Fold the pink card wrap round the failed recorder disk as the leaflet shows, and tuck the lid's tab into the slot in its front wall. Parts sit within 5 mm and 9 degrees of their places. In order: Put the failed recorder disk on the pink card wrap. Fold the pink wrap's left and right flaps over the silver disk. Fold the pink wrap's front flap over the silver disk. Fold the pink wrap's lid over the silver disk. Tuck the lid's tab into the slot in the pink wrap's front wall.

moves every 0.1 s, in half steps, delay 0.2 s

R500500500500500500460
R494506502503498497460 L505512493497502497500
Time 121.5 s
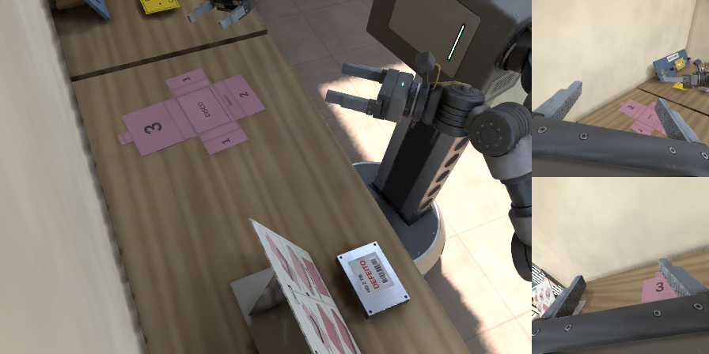C556 R472703500435507424431537562110e538738597 L539665415407507536536529589110e631692344

R487516506510498494460 L510530481494506490500
R477532513521494487460 L519554464488510481500
R466546516528492481460 L526578448483514472500
R462554517531490478460 L532592440481516466500
R464556516534490478460 L534596436480518465500
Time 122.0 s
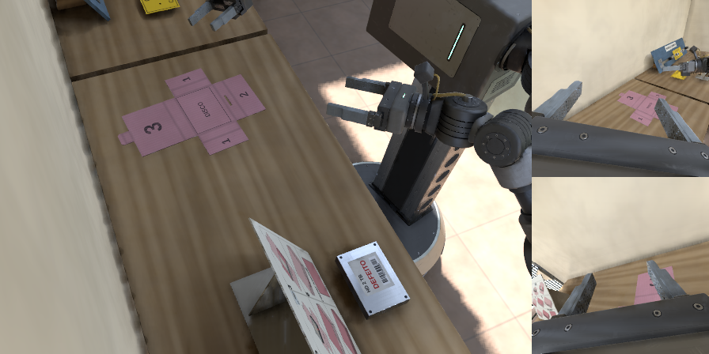C556 R468709502439521424432535564063e532728604 L542675409411520540544531584110e640693342

R467556511534490478460 L534598436478520463500
R473554505534490478466 L534598436477520465500
R479554497534490475500 L534596436478518466500
R483554493535490477500 L535596431480518465500
R489554488535490477500 L537596433478518463500
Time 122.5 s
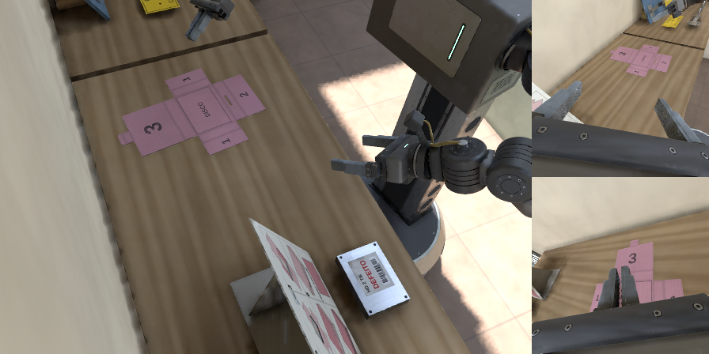C556 R461723503453552429432530567000e517706607 L550698393428552546566529570110e651690341

R497554479535490477500 L537596433478518463500e490470495
R503554468534490475500e428502409 L535594434477518465500e489456494
R508552458533490477500e430492402 L538594432477516465500e485448492
R514550453534490478500e433484399 L538592432477518465500e475448496
R519548449534488478500e436470397 L538592432478518466500e465448496
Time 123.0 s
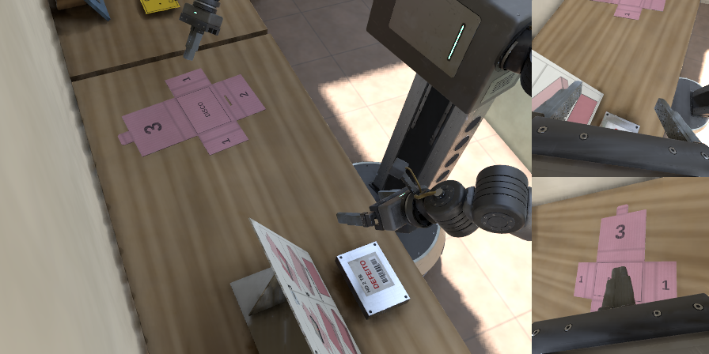C556 R460736498471578445432524569000e499701589 L559722376455578544582518554110e650682340

R520544450532490479500e444456406 L537586433479516468500e460454498
R518538454528492483500e453450416 L534578438481514469500e453460501
R516530464522494486500e466458431 L527560452483512475500e457466503
R511520477515496490500e478472450 L519542467488508484500e469474504
R508512488509498495500e488484471 L511524482492504491500e480482502
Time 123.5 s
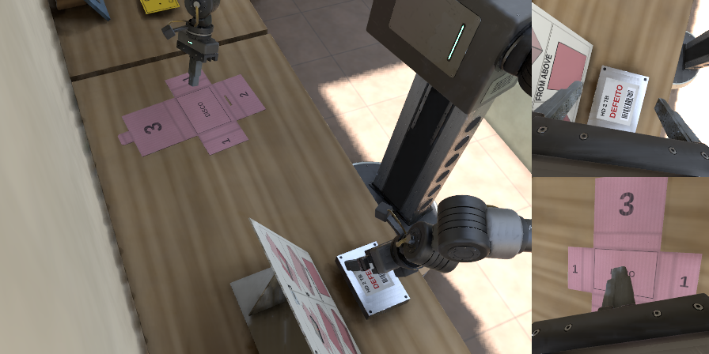C556 R464746486488593464430518569000e487692568 L567742361482592534591503540110e640672340

L506510495
hold
hold
hold
L498526501e496500501
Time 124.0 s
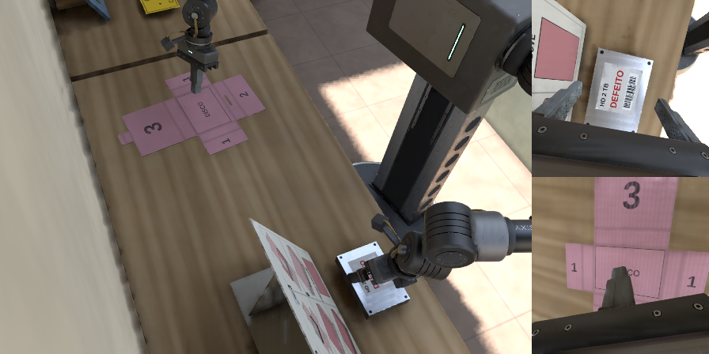C556 R465748484491594468430517569000e485690564 L569745359486594531592500539110e638670340

L498548501e493508501
L500556500e493516501
L500548500
L500538500
L500528500
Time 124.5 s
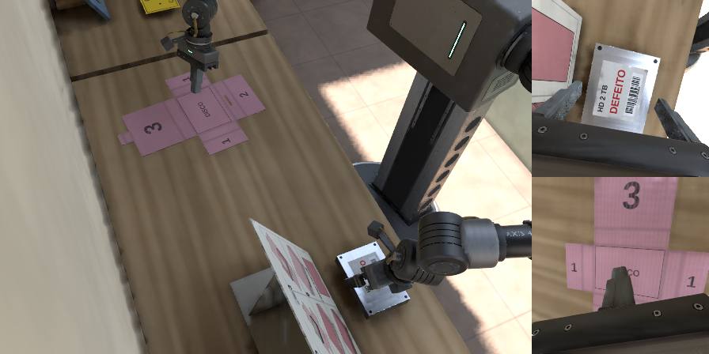C556 R465748484491594468430517569000e485689564 L569754359487594531592500539110e637672340

L500518500
L500510500
L500506500
L500502500
hold
